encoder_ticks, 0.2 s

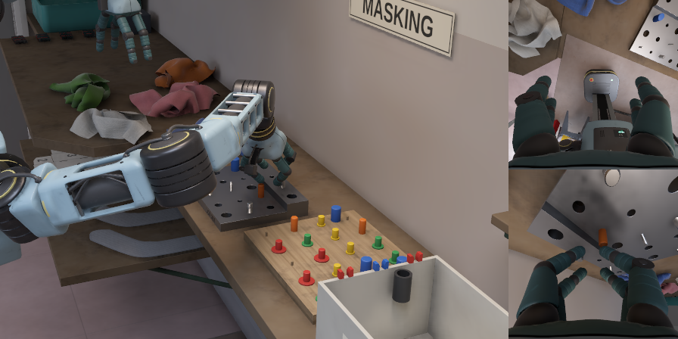R joints 123 56 -117 93 -73 60 93, 588 -249 70, 44 26 -86, -50 86 1, 18, tips 19 -18 131, 19 16 129, -19 18 131, -19 -18 131. L joints 148 5 -134 51 -27 106 -59, 484 105 272, 0 0 -100, 0 -100 0, 112, tips 19 66 131, 19 -66 131, -19 -66 131, -19 66 131. Torso joints 474. Base. Camera -342 -1242 667, 61 68 -40, 75 -67 0
3452,2684,716,3107,1215,2732,3108,18,19,-18,131,19,16,129,-19,18,131,-19,-18,131,3727,2106,520,2628,1740,3257,1380,112,19,66,131,19,-66,131,-19,-66,131,-19,66,131,474,0,0,2048

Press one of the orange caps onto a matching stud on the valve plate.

3436,2681,708,3105,1205,2714,3108,22,19,-18,131,19,19,131,-19,19,131,-19,-18,130,3718,2098,520,2610,1739,3263,1376,112,19,66,131,19,-66,131,-19,-66,131,-19,66,131,473,0,0,2048
